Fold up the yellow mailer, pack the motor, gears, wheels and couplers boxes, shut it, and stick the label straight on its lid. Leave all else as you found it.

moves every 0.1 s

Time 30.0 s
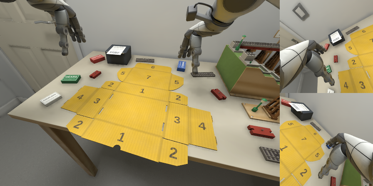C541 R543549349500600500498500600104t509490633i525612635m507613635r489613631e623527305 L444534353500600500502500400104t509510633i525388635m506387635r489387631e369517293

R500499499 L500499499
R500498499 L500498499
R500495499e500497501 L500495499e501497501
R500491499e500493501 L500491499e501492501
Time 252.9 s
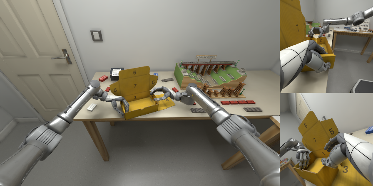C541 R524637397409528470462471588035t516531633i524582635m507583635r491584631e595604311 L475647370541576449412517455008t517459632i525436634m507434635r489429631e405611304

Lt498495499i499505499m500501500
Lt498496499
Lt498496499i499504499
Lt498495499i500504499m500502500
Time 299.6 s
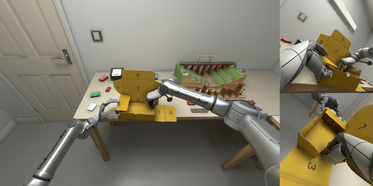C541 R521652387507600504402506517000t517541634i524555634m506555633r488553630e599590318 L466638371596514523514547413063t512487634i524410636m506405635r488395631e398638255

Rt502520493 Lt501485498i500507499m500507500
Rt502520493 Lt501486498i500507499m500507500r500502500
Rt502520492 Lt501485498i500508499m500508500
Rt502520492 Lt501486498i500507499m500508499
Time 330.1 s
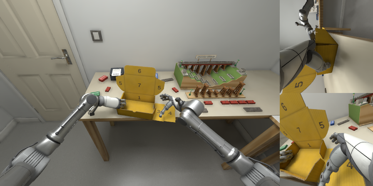C541 R531642380422561512520507598104t506462617i525640614m507637618r489637615e608627273 L467649392532563571406511533006t517459633i524438634m507437634r489435631e396622287

Rt500498498r500506494 Lt500490497
Rm500504496 Lt500490497
R491505501501500503500 Lt500490497
R479514503502501509500r500500499 Lt500490497
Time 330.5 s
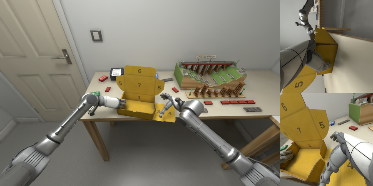C541 R531642381422561512520507598104t506461615i525643611m507642613r488643609e607628273 L467649392532563571406511533006t517459633i524438634m507437634r489435631e396622287

R476515504502501509500 Lt500490497
R481510503 Lt500490497
R485505503 Lt500490497
R486504502 Lt500490497
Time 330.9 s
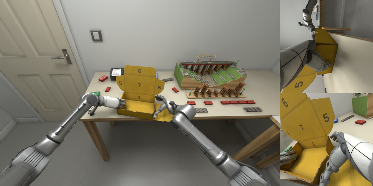C541 R521647382416553514520507598104t506461615i525643611m507643612r488643608e598633273 L467649392532563571406511533006t517459633i524437634m507437634r489435631e396622287

R490503501 Lt500490497
R494501501 Lt500490497
Lt501490496
Lt501490496
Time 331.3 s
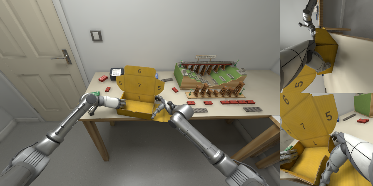C541 R519648383416553512519507598104t506460614i525643611m507643612r488643608e597633274 L467649393532563571406511533006t517459633i524438634m507437634r489435631e396621287

Ri500499501m500500501r500500501 Lt501490496
R497500501500502500500t500502502r500499501 Lt500490497
R497500500t499505504i500497502m500498501r500498502 Lt500490497
Rt499509506i500495503m500497501 Lt500490497
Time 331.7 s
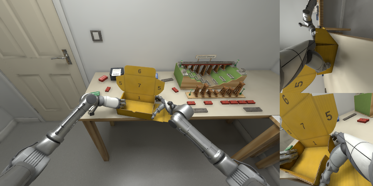C541 R519648382416553512519508598104t506461614i525641613m507642613r488642609e597633274 L467649393532563571406511533006t517459633i524438634m507437634r489435631e396621287

R497499500t498513509i500493504m500496502 Lt501490497i499505499m500502500
Rt499513508i500495503r500499502 Lt501490497
R497499500t498518511i500493505m500495503 Lt501490496
R497499500t498516510r500494506 Lt501489496
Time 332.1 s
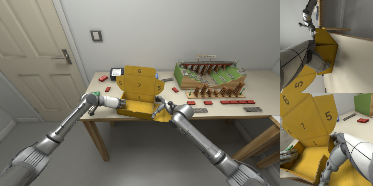C541 R519647382416553512518508598104t506464617i525635617m507637616r489641611e597633274 L467649393533563571406511533006t517459633i524438635m507437635r489435631e396621287

Rt498514509m500496503r500493506 Lt501489496i500505498
R496500500t498513508 Lt501489497
Rt499511507r500497503 Lt501489497
R496500500t498512508i500496503m500499501 Lt501489496
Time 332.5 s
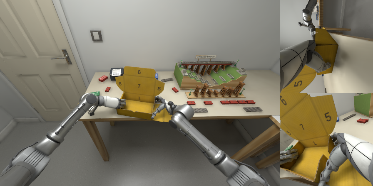C541 R519647382416553512519508598104t506465617i525634618m507635618r489634617e598633273 L467649393532563571406511533006t517459633i525438635m507437635r489435631e396621287

R496499499t498512508r500499501 Lt501489496
Rt498515509i500494504m500498502r500499501 Lt501489496
R497500500t498517509 Lt501490496
R497500500t499516509i500493505m500496503r500498501 Lt501490496
